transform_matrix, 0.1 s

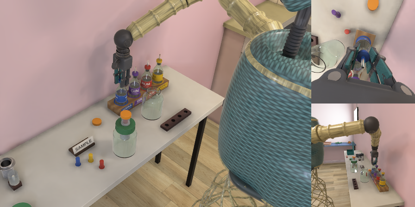R 752 -135 173, 1 1 -100, 98 -21 1, 29. Base. Camera -39 1032 1197, 35 -69 -63, -85 -51 8
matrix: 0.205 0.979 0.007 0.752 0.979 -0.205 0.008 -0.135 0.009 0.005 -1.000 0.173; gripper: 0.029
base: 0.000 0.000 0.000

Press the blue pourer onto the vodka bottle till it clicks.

matrix: 0.204 0.979 0.000 0.752 0.979 -0.204 0.008 -0.135 0.008 -0.002 -1.000 0.191; gripper: 0.000
